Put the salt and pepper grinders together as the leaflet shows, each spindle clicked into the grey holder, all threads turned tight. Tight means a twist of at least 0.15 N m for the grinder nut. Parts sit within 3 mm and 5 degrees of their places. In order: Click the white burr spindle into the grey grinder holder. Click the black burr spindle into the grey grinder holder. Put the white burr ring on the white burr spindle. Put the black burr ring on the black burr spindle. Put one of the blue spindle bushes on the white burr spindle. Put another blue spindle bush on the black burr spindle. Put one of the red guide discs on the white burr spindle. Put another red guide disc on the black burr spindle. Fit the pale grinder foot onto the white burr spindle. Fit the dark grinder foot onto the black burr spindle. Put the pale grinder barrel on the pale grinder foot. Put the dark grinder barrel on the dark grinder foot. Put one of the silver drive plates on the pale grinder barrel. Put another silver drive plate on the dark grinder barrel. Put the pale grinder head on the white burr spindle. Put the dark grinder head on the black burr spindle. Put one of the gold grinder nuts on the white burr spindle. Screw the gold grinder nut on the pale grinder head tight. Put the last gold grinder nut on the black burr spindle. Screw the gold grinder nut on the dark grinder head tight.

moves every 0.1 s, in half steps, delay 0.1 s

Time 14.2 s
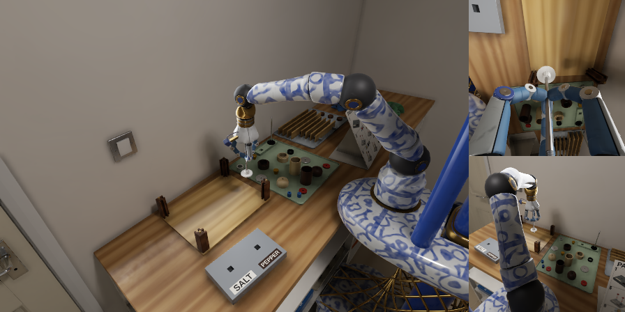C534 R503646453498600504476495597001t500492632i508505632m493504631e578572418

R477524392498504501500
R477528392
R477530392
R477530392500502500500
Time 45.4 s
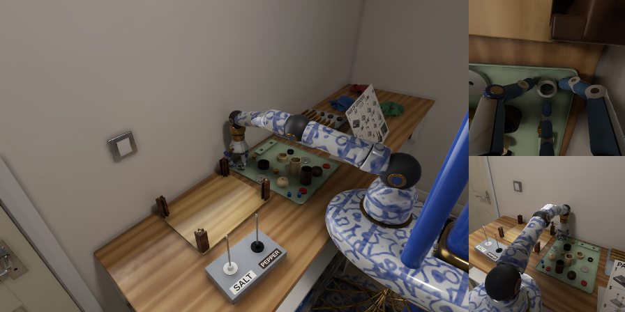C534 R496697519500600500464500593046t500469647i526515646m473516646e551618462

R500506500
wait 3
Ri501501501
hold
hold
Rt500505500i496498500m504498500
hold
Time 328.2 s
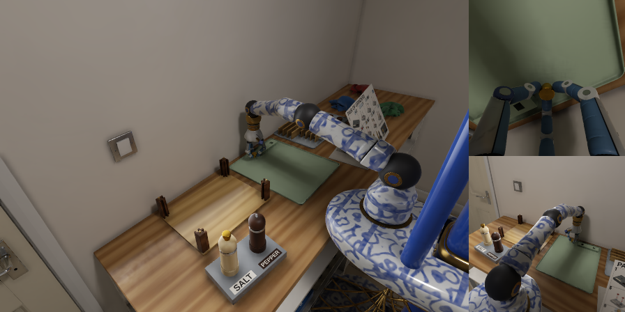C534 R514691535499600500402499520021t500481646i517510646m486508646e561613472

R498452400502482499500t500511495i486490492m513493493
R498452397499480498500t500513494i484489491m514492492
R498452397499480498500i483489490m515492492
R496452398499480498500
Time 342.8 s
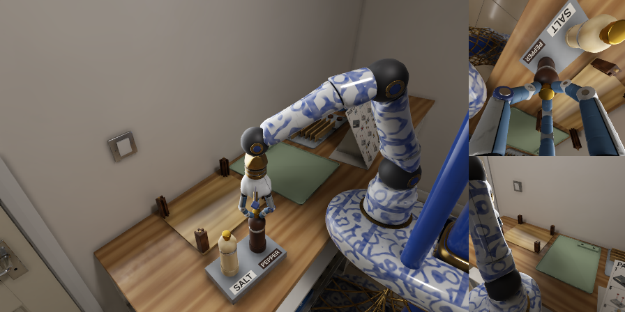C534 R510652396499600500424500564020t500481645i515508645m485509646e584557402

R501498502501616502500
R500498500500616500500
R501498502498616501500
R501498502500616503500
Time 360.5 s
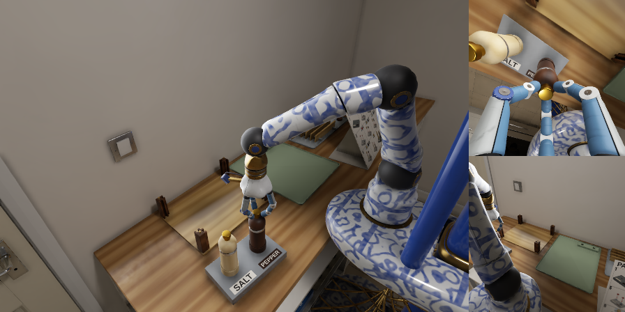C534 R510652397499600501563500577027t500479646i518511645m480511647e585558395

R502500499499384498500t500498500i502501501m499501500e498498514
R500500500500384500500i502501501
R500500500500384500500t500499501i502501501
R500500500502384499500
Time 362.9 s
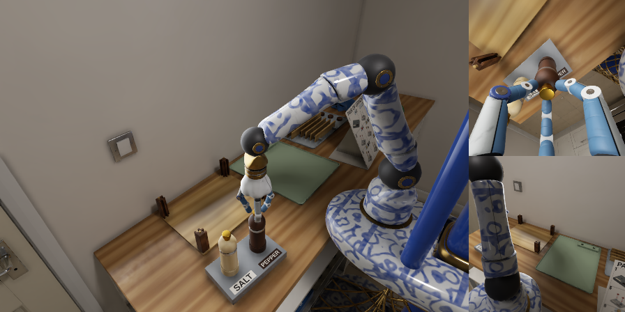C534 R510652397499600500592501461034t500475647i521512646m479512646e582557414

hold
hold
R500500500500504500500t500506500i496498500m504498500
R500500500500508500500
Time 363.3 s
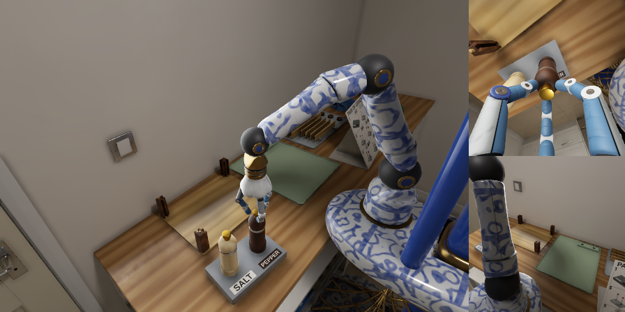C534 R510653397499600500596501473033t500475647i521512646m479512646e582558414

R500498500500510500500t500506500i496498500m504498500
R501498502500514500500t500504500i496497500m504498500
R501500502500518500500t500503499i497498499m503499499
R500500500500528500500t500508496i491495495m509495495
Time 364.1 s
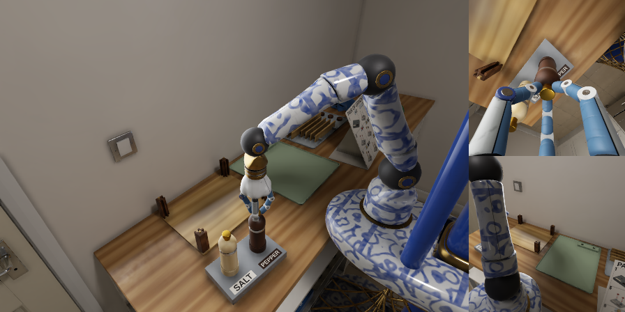C534 R510653397499600500573500432020t500483646i516509646m484510646e582557413

R500498500500612500500t500513493
R500498500500612500500i483492490
R499498498500612500500
R499498498500610500500e502500479
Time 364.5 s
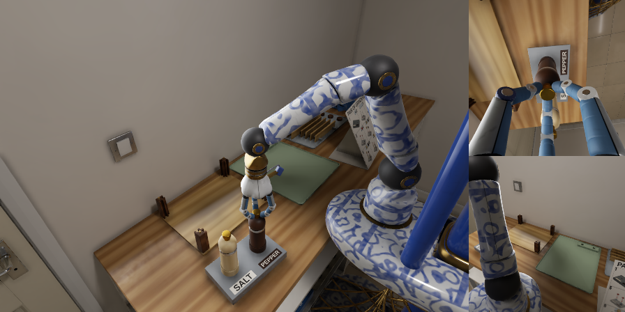C534 R510653397499600500502500400020t500483646i516509646m484510646e583557410

R497498500500610500500
R497498500500612500500
R498498501500612500500
R498498501500612500500i483494491m515489491
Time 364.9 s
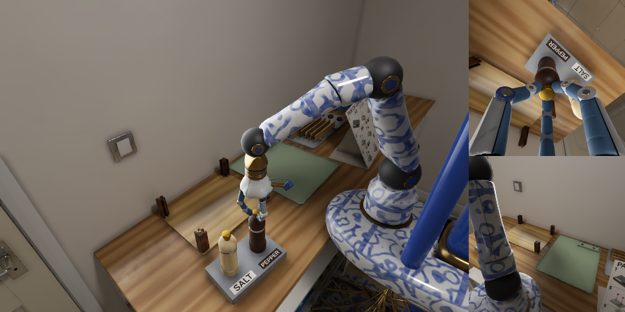C534 R510653397499600500429500429020t500483646i516508645m485509645e583557407

R498498501500610500500
R498498501501610502500
R498498501501612502500
R498498501498612501500
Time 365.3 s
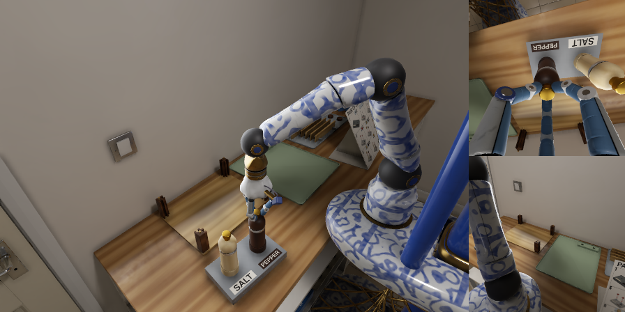C534 R510653396500600501401499511020t500482646i516508645m484509646e584557403

R498498501498610501500
R500498503501610502500
R500498503501612502500
R500498503500612500500e503502478
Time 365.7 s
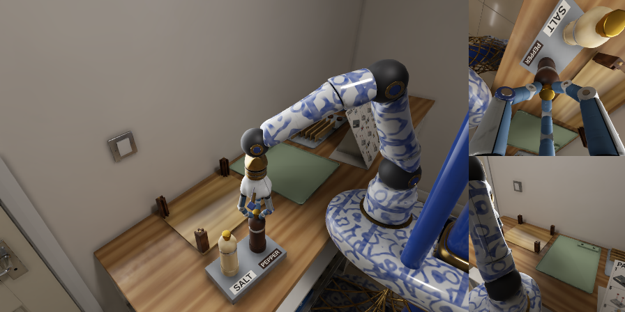C534 R510653396499600500431499573020t500482646i516509645m484509646e584558402

R500498503498612501500
R500498503501610502500
R500496503501610502500
R500496503500604500500
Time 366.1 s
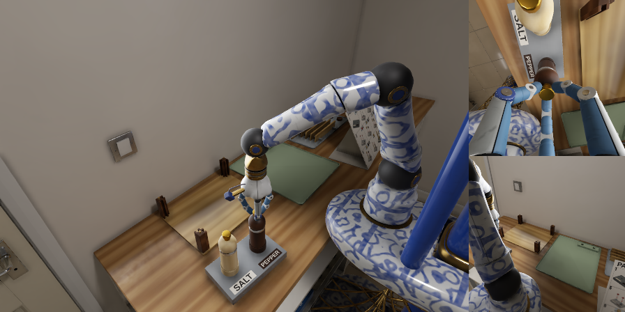C534 R510653396499600500514500599020t500482646i515509645m484509646e584558397

R500498503500568500500
hold
R500496503501504502500m516488490
hold
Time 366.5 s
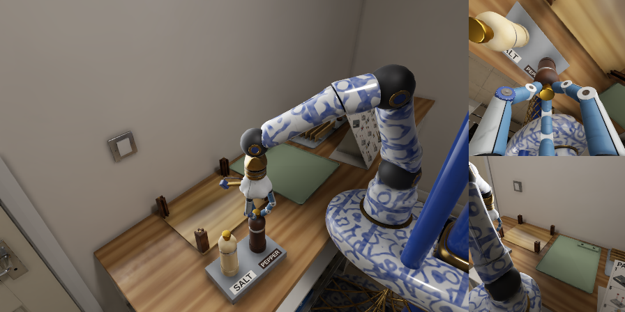C534 R510653396500600500552500585020t500483646i515509645m484509646e584559395

hold
R501498502500494500500t500511495i488495494m513492493
R501498502500488500500t500504498i496498498m505497498
R501498502500482500500t500499500i501500500m500501500
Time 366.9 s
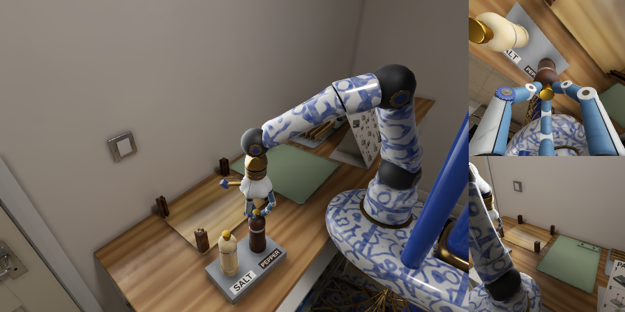C534 R510653396499600500551500586020t500482646i515509645m483508646e584558395

R501498502500470500500t500499500m499501500
R501498502500440500500t500499500i502501500m499502500
R500500500500410500500t500498500i502501500m499502500
R500500500502396499500t500497500i504502500m498502500
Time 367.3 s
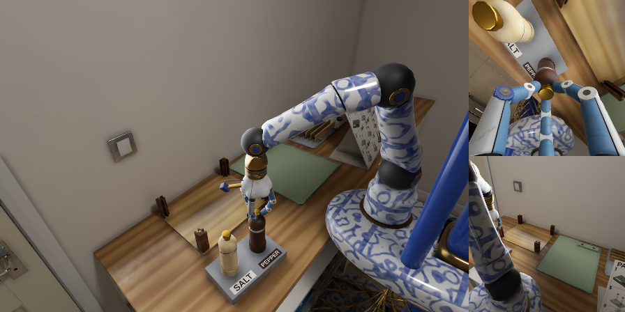C534 R510653397499600500529500596024t500480647i516510645m481509646e584558397

R500500500502394499500t500497499i502501500
R500498500500392500500
R500500500499392498500i502501501m499501500
R500500500500392497500t500499500e496500508
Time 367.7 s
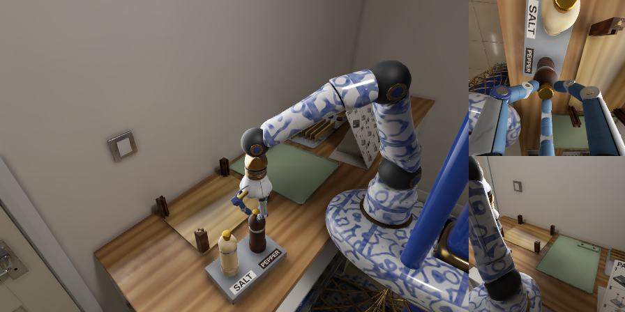C534 R510653397499600500446499584030t500476646i519511645m479511646e584557402

R500500500500394500500t500499501i502501501m499501500
R502500499500392500500
R501500502500392500500i501501500
R500498500500394500500
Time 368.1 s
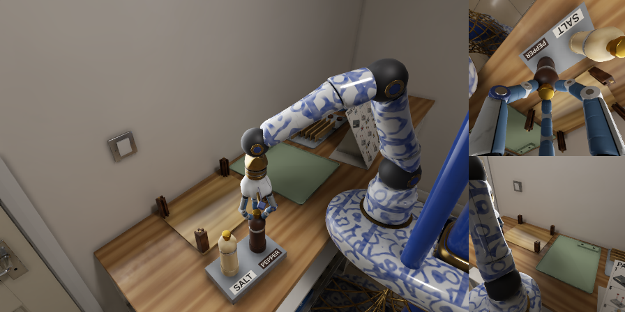C534 R510653397499600500405499532033t500475646i520512646m479512646e584557403

R500498500500394500500
R500500500502394499500i501500500
R500500500502392499500
R500500500499392498500e498502507
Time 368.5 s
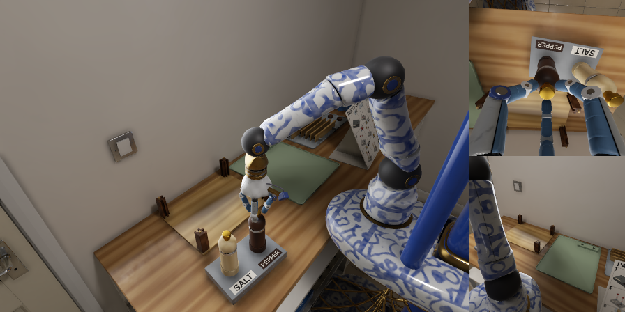C534 R510653397499600500410499457034t500475647i521513646m478512646e583557406

R500500500499392498500
R500500500500394500500
R501500502500400500500
R501498502500436500500
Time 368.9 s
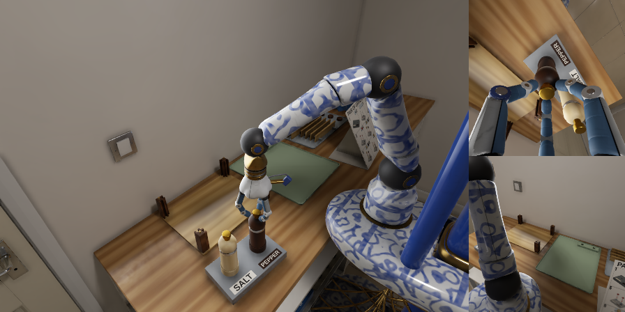C534 R510653397499600500466500406034t500475647i522512646m478512646e583557408

hold
R500500500500496500500
hold
hold
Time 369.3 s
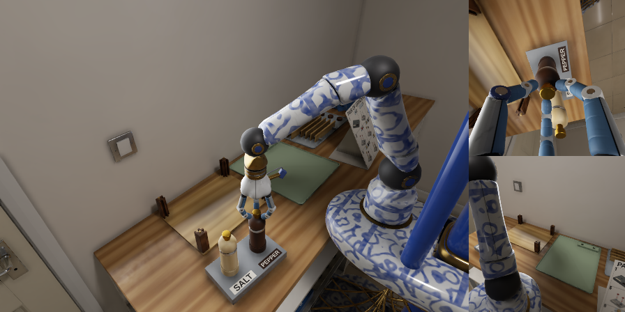C534 R510653397499600500495500400034t500475647i522512646m478512646e583557410

R500500500500504500500t500503500i498499500m502499500
R500498500500508500500t500505500i496498500m504498500
R500498500500510500500t500505500
R500500500500514500500t500505500i496498500m504498500
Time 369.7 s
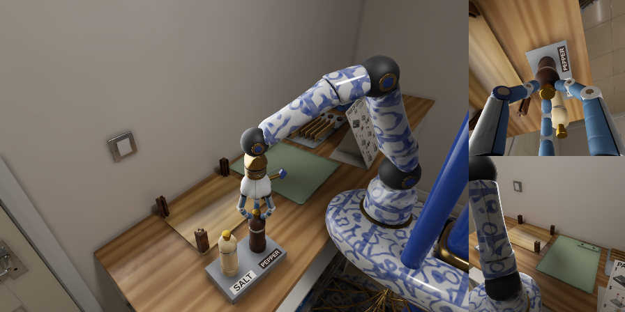C534 R510653397499600500491500400029t500478647i520511646m480511646e583557410

R500500500500518500500t500504500i496498500m504498500
R500500500500528500500t500501500i499499500m501500500
R500500500500560500500t500508496i489494495m510494495
R500500500500594500500t500516491i479489487m519489488
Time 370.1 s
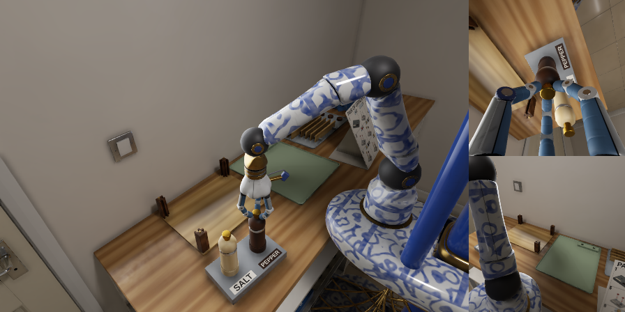C534 R510653397499600500473500404024t500481647i518510647m483510647e583557409

R500500500500612500500t500520489i475487484m523486485
R500498500500612500500t500520489i473487483m523486484
R499498498500598500500t500522487i471486480m525484482
R499498498500582500500m525484481
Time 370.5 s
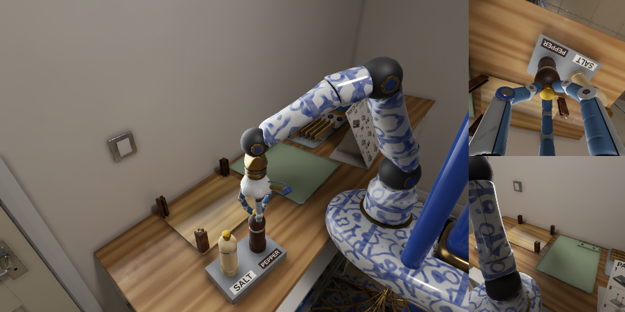C534 R510653397500600500410500456019t500483646i517508646m486509645e583557406

R499498498501572502500i471486480
R499498498501568502500
R497498500500568500500
R497498500500568500500t500523487i470486479m526484481
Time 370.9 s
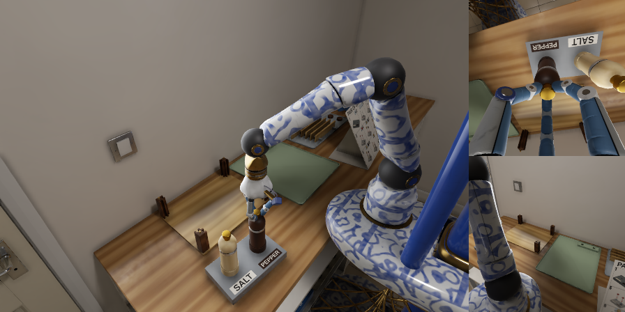C534 R510653397500600500400500505019t500483646i517508646m486508645e583557405

R497498500500568503500e504500485
R497498500500568503500
R497498500500568500500
R497498500500568500500
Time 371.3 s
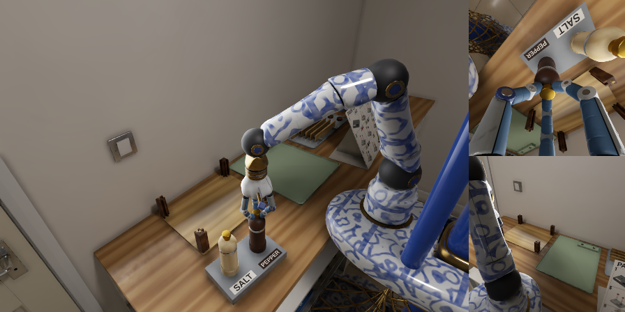C534 R510653397500600500415500552019t500483646i517508646m486508645e584558402

R497498500501570502500
R497498502501570502500
R497498502498568501500
R497498502500568503500
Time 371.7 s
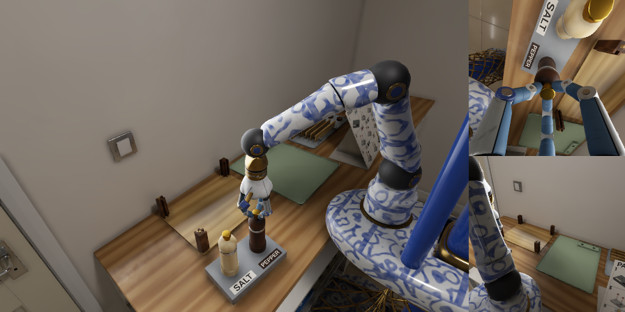C534 R510653396500600500445500583019t500483646i517508646m486509645e584558401

R497498502501570502500i469488479m525483481
R496498501500566500500
R497498502500550500500
R497498502501534502500m524482482
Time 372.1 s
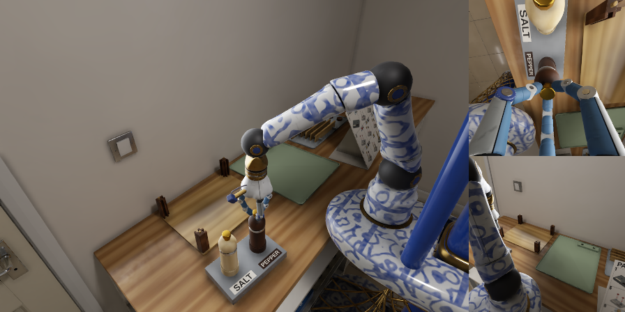C534 R510653396500600500488500599019t500483646i517508646m486509645e584558399

R497496502501526502500
R495496504501524502500i468490479m523481482
R495498504500524500500
R500500500500498500500
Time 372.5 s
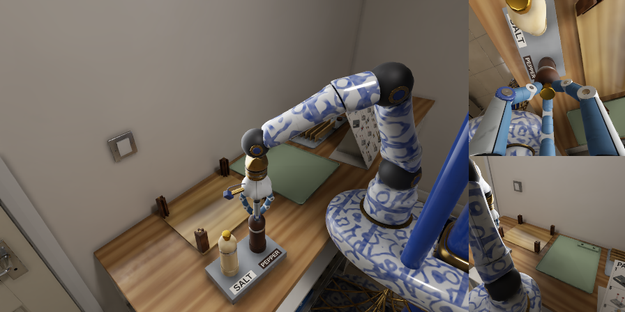C534 R510653396500600500507500600019t500483646i517507646m486509645e584558398

hold
hold
hold
hold
Rt501518490i475489484m520485486
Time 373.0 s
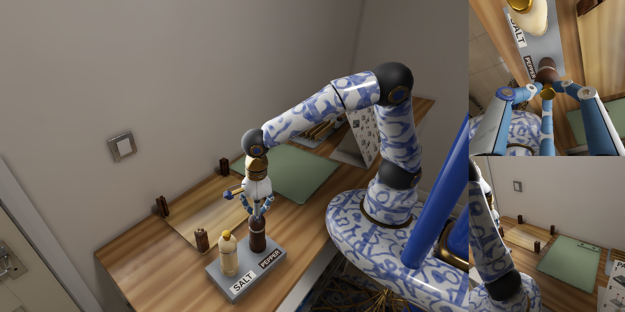C534 R510653396500600500504500600020t500483646i517508646m486509645e584558398

Rt500507497i489496495m508494496
Rt500499500i500501500m499500500
Rt500499500i501501500m499500500
Rt500499500i501501500m499501500
Rt500498500i501501500m499501500
Rt500495500i504503500m496502500
Rt500490500i506505500m492504500
Rt500492500i505504500
Rm495502501
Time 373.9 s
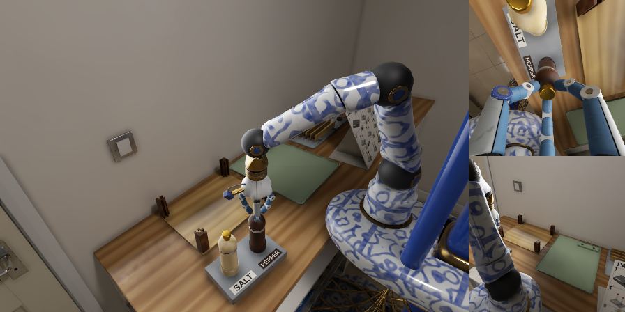C534 R510653396500600500504500600035t500474646i523512646m479512646e584558398

hold
hold
R504462502t500497500i503502500m497502500
R511424502t500491500i507505500m492505500
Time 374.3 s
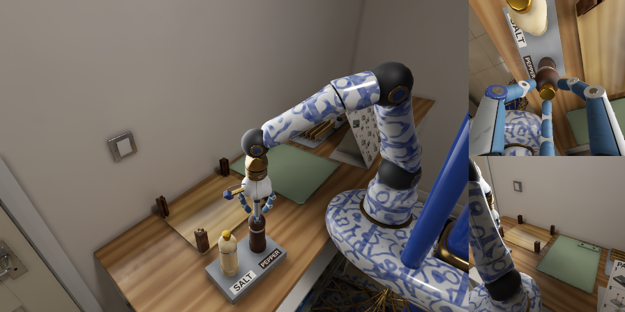C534 R510651396500600500504500600042t500471646i525514646m476514647e585557399

R531404505t500486500i512507500m488507500
R545404507m489506500
R549416509
R540434507
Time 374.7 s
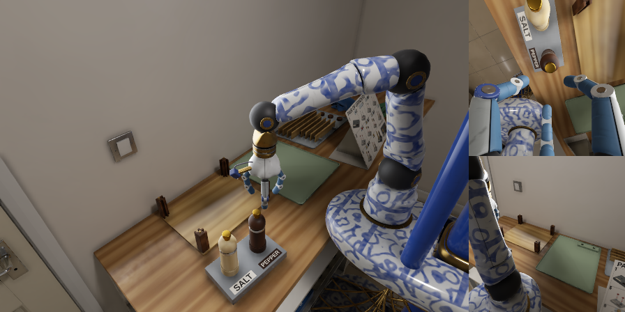C534 R517633397499600500504500600066t500458646i535520646m465520647e594553403

R524464505
hold
hold
R500500500
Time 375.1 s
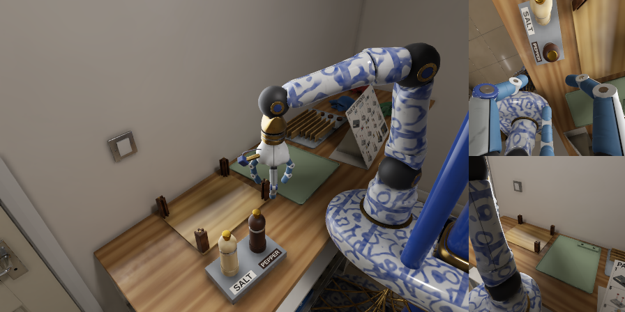C534 R521627398499600500504500600070t500457646i537521646m463521647e601551407

hold
hold
hold
hold
